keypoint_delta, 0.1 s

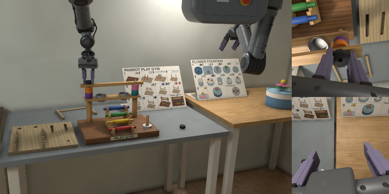R 490 180 1729, -26 87 43, 86 0 52, 94. L -290 353 1497, 0 100 -1, -100 0 -3, 31. Base. Camera 615, 1 28 96, 100 -3 0

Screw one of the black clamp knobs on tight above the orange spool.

R500500500 L500500500532500510468500490
